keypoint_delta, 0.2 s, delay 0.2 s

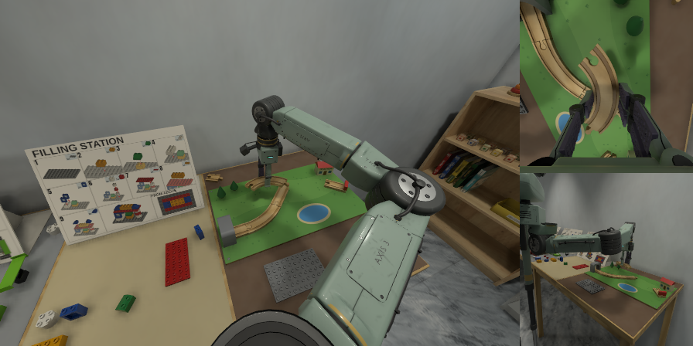R 22 450 496, -1 100 -1, -18 1 98, 39. Base. Camera 554, 0 65 76, 100 0 0

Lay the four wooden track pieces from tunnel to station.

R577502542508500515497499489 B500500500
